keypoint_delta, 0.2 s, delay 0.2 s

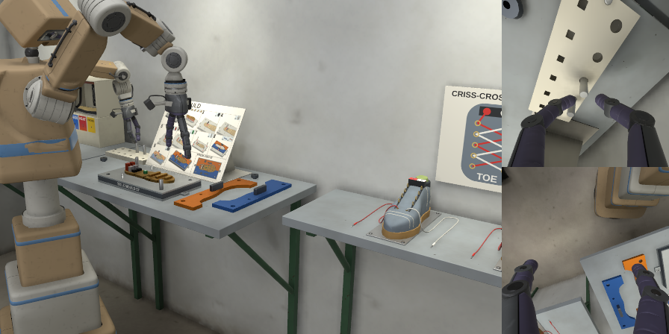R -197 337 1363, 0 100 0, -47 0 88, 126, tips 0 -74 146, 0 74 147. L -503 511 2222, 21 98 -2, 14 -1 99, 26, tips 0 22 146, 0 -21 147. Base. Camera 593, 0 28 96, 100 0 0

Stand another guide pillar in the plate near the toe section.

R500500500 L500526500499499496501499505t500500500i500500500 B500500500
